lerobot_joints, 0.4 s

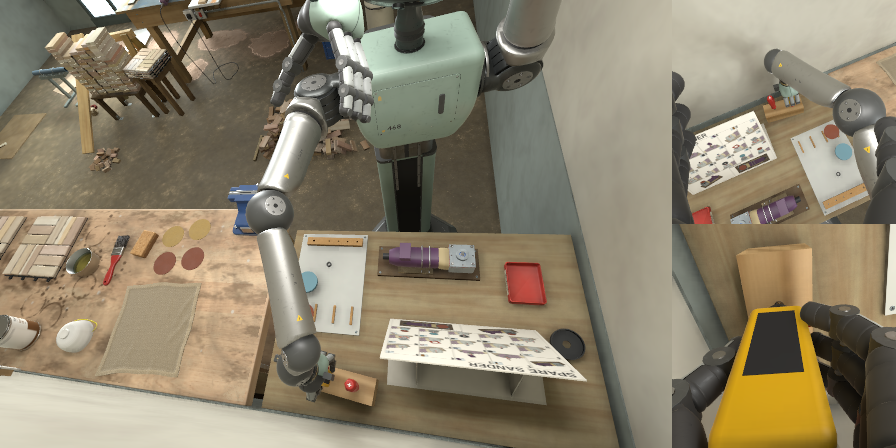R joints 96 23 -129 46 -66 29 -45, 685 -345 145, -1 -1 -100, -95 31 0, 36, tips 0 -31 145, 23 20 147, 0 23 147, -23 20 146. L joints 163 -1 -82 80 -78 24 -120, 389 -188 774, 69 -38 -61, -58 -80 -15, 126, tips 0 76 145, 23 -74 147, 0 -74 147, -23 -74 147. Torso joints 861. Base. Camera 778 -112 1087, -50 -15 -85, 5 98 -21
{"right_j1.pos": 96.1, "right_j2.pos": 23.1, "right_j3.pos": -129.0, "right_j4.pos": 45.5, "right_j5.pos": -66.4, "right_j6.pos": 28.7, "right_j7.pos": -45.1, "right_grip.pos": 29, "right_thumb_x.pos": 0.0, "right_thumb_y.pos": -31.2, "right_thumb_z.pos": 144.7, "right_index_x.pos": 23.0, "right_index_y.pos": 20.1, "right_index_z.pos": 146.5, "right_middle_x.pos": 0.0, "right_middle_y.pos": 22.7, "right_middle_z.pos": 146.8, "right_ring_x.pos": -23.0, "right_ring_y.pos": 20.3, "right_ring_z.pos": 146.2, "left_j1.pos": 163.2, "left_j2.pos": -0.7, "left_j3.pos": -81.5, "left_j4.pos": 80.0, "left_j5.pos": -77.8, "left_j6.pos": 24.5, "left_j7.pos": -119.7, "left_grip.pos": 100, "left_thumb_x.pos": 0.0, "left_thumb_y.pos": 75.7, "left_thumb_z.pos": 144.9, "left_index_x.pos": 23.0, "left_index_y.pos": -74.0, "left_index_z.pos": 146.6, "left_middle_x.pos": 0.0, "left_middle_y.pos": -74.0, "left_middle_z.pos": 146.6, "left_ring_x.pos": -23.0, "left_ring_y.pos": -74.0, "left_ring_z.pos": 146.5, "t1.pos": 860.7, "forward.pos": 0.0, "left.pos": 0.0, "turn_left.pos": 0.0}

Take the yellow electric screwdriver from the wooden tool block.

{"right_j1.pos": 97.9, "right_j2.pos": 23.5, "right_j3.pos": -128.8, "right_j4.pos": 46.8, "right_j5.pos": -67.8, "right_j6.pos": 28.8, "right_j7.pos": -45.2, "right_grip.pos": 17, "right_thumb_x.pos": 0.0, "right_thumb_y.pos": -1.0, "right_thumb_z.pos": 132.6, "right_index_x.pos": 23.0, "right_index_y.pos": 4.9, "right_index_z.pos": 140.5, "right_middle_x.pos": 0.0, "right_middle_y.pos": 5.7, "right_middle_z.pos": 140.8, "right_ring_x.pos": -23.0, "right_ring_y.pos": 4.1, "right_ring_z.pos": 140.4, "left_j1.pos": 163.2, "left_j2.pos": -0.6, "left_j3.pos": -81.4, "left_j4.pos": 80.2, "left_j5.pos": -77.8, "left_j6.pos": 24.5, "left_j7.pos": -119.6, "left_grip.pos": 100, "left_thumb_x.pos": 0.0, "left_thumb_y.pos": 75.7, "left_thumb_z.pos": 144.9, "left_index_x.pos": 23.0, "left_index_y.pos": -74.0, "left_index_z.pos": 146.6, "left_middle_x.pos": 0.0, "left_middle_y.pos": -74.0, "left_middle_z.pos": 146.6, "left_ring_x.pos": -23.0, "left_ring_y.pos": -74.0, "left_ring_z.pos": 146.5, "t1.pos": 860.8, "forward.pos": 0.1, "left.pos": 0.1, "turn_left.pos": 0.0}
